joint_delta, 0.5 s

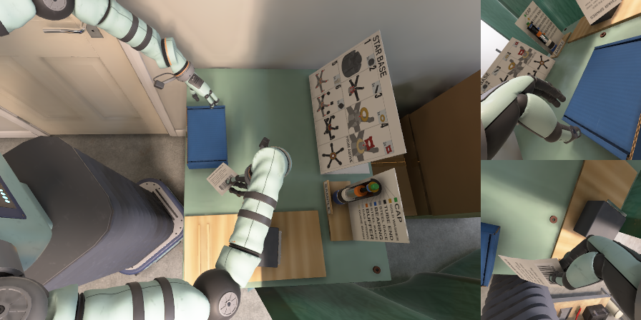R joints 42 42 -43 76 123 -132 151, 414 -233 192, -49 63 -60, -1 -70 -72, 0, tips 12 33 104, 17 40 105, 3 44 105. L joints 85 18 -141 56 50 28 48, 535 47 130, 5 -10 -99, -40 91 -11, 45, tips 12 -11 104, 18 -68 106, 4 -68 105. Torso joints 421. Base. Camera 310 -326 930, 22 17 -96, 76 -64 7

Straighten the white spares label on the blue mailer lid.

R509417491504438614697500t507521491i499487494m500496498 L479450454386317545702501t500499501i500499500m500500500 B500500500
